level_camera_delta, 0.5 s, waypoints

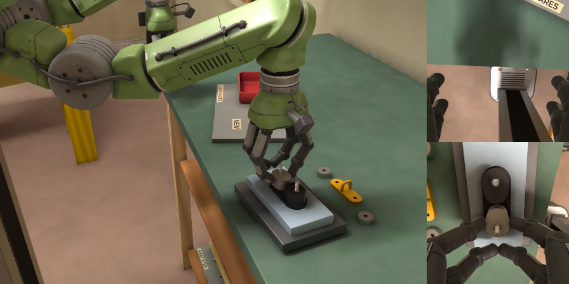R 92 425 640, 0 100 0, -92 0 -38, 24, tips 18 -20 146, 18 20 146, -18 7 143, -18 -7 143. L -142 396 1089, 0 100 0, 30 0 -95, 126, tips 18 74 147, 18 -74 147, -18 -74 147, -18 74 147. Base. Camera 491, -2 50 87, 100 3 0

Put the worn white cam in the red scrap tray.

R500468500500500500486t500503499i500496499m500510503r500490503 B500500500
